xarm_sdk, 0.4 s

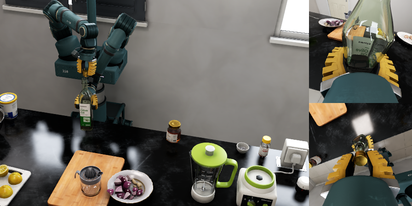R 592 169 316, 19 -4 -98, -22 -97 0, 26. L 611 165 133, 96 15 -24, 15 -99 0, 59. Camera 2154 764 1245, -82 -14 -55, -20 98 5
right.set_servo_cartesian([591.6, 169.1, 316.4, -179.9, -11.3, -12.9])
right.set_gripper_position(258)
left.set_servo_cartesian([610.8, 165.4, 132.5, -179.9, -76.0, 8.7])
left.set_gripper_position(576)

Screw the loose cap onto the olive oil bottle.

right.set_servo_cartesian([600.4, 166.9, 310.1, -179.9, -11.3, -12.8])
right.set_gripper_position(42)
left.set_servo_cartesian([610.7, 165.2, 132.6, -179.5, -75.9, 8.2])
left.set_gripper_position(479)
